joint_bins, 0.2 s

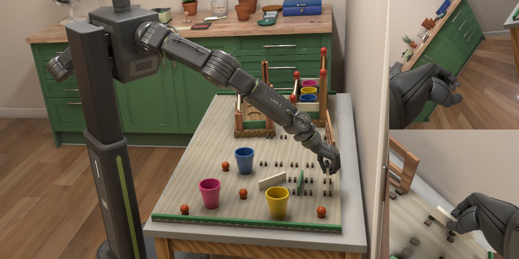R joints 43 83 -90 60 72 -14 51, 368 -711 79, 0 0 -100, 69 -72 1, 3, tips 12 29 105, 16 45 105, 3 46 105, -8 34 55, -18 33 50. L joints -51 26 53 132 45 -65 12, 240 494 179, -1 3 -100, -90 -43 -1, 16, tips 12 -25 105, 20 -53 106, 5 -54 105, -8 -34 56, -18 -33 50. Torso joints 795. Base. Camera -661 -1671 910, 45 79 -43, 84 -54 -10

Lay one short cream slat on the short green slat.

128 128 128 129 126 128 130 0 128 128 128 128 128 128 128 128 128 128 128 128 128 128 128 128 128 128 128 128 128 128 49 128 128 128 128 128 128 128 128 128 128 128 128 128 128 128 128 128 128 128
